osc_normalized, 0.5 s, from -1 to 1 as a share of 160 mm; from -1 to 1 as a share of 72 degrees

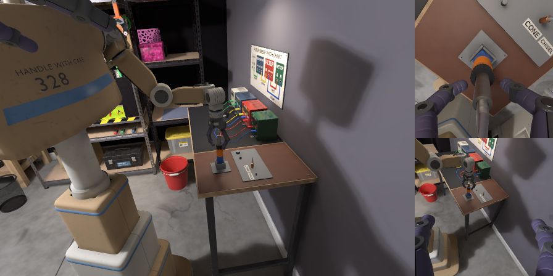R 348 -257 1471, 26 80 -55, 97 -24 11, 126, tips 0 -74 146, 0 74 147. L 415 344 971, 1 0 -100, 90 -44 1, 43, tips 0 30 146, 0 -30 146. Base. Camera 565 -479 1468, -21 85 -48, 98 20 -7

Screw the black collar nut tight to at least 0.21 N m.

[-0.002, -0.003, 0.000, 0.000, 0.000, 0.000, -1.00, 0.000, 0.000, 0.000, 0.000, 0.000, 0.000, -0.127, -0.140, 0.010, 0.045, -0.192, 0.068, 0.31, 0.000, 0.000, 0.000, 0.000, 0.000, 0.000, 0.000, 0.000, 0.000]
